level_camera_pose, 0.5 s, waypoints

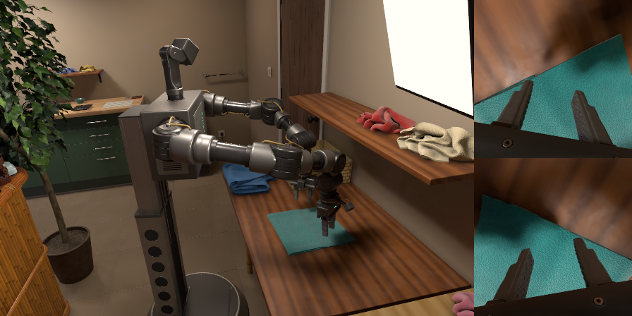R 308 746 984, 2 100 -4, -63 -2 -78, 50. L 256 748 1221, 0 100 5, 88 2 -47, 48. Base. Camera 822, -2 40 92, 100 6 0
R577687496502600496437498422050 L564687555500600505588502453048 B500500500

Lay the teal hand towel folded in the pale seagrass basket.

R572689496495600497409494460050 L559689553493600501600507501048
